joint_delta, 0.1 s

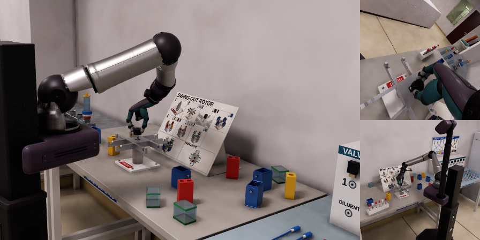R joints 35 67 62 88 -22 56 -86, 520 127 157, 0 0 -100, -28 96 0, 26, tips 16 28 124, 24 69 125, 6 69 125, -11 43 56, -22 42 51. Torso joints 754. Base. Camera -640 -1048 589, 75 62 -23, 64 -77 3

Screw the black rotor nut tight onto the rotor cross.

R502506495500498499495485t502522493i499490498m500489496r500500500l500500500
